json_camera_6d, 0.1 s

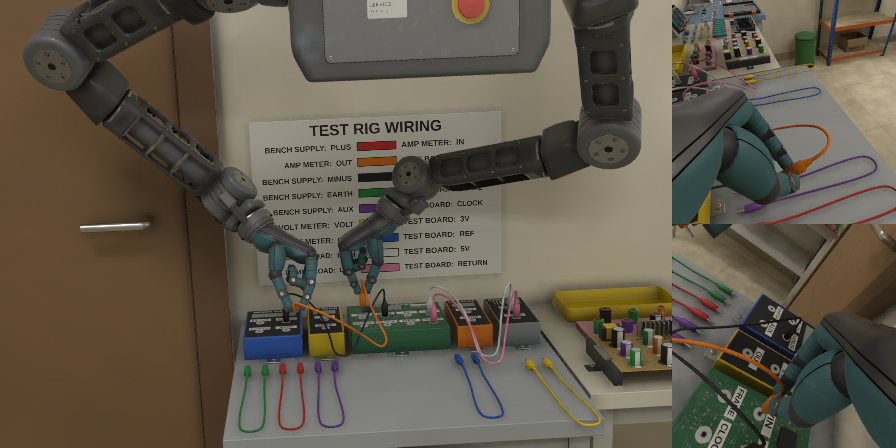R 46 115 1720, 2 98 19, -100 2 0, 0, tips 15 37 124, 16 53 126, 7 45 64, -10 42 57. L -65 127 1525, 5 96 -28, -100 5 -4, 0, tips 15 -36 124, 16 -57 126, 6 -45 63, -10 -43 55. Base. Camera 610, -4 -97 -23
{"right": {"position": [0.046, 0.115, 1.720], "rotation": [0.008, 0.194, -0.981, -1.000, 0.023, -0.003], "gripper": 0.000, "thumb": [0.015, 0.037, 0.124], "index": [0.016, 0.053, 0.126], "middle": [0.007, 0.045, 0.064], "ring": [-0.010, 0.042, 0.057]}, "left": {"position": [-0.065, 0.127, 1.525], "rotation": [0.021, -0.285, -0.958, -0.998, 0.047, -0.036], "gripper": 0.000, "thumb": [0.015, -0.036, 0.124], "index": [0.016, -0.057, 0.126], "middle": [0.006, -0.045, 0.063], "ring": [-0.010, -0.043, 0.055]}, "base": [0.000, 0.000, 0.000]}

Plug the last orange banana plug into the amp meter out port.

{"right": {"position": [0.043, 0.122, 1.723], "rotation": [0.007, 0.186, -0.982, -1.000, 0.028, -0.002], "gripper": 0.000, "thumb": [0.016, 0.044, 0.122], "index": [0.018, 0.044, 0.122], "middle": [0.007, 0.045, 0.063], "ring": [-0.010, 0.041, 0.058]}, "left": {"position": [-0.065, 0.127, 1.525], "rotation": [0.021, -0.285, -0.958, -0.998, 0.047, -0.036], "gripper": 0.000, "thumb": [0.017, -0.047, 0.121], "index": [0.018, -0.047, 0.122], "middle": [0.006, -0.045, 0.063], "ring": [-0.010, -0.043, 0.055]}, "base": [0.000, 0.000, 0.000]}
